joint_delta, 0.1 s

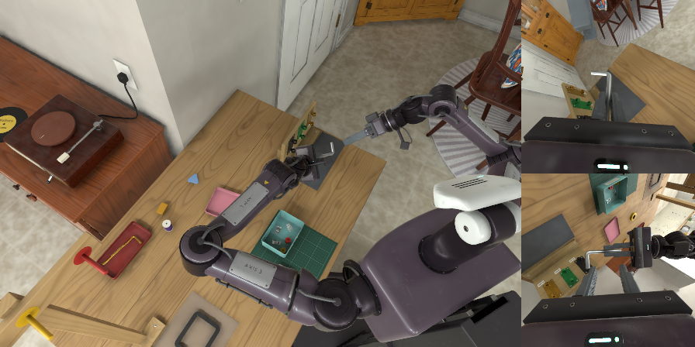R joints 46 64 -26 119 -69 16 126, 473 -132 1043, 26 75 -61, -36 66 66, 40. L joints 93 45 -100 116 -29 -3 -138, 496 -47 970, 31 -73 -60, -78 17 -60, 9. Torso joints 674. Base. Camera 45 415 1932, 44 -23 -87, -45 -89 1

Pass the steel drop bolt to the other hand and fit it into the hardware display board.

R501491493499502489499500 L541553505534480560421491
